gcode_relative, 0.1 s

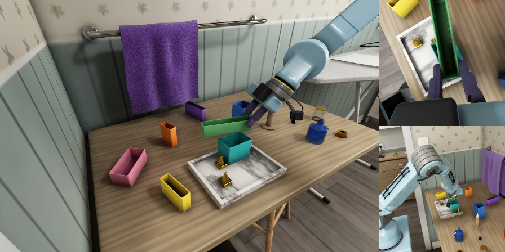R 497 175 132, 20 59 -78, 96 -30 2, 25. Base. Camera 193 512 385, 76 -39 -52, -48 -88 -4

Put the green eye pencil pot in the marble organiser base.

G91 G1 X-24.1 Y-1.6 Z-9.6 A1.0 B-0.1 C4.7 S15.8
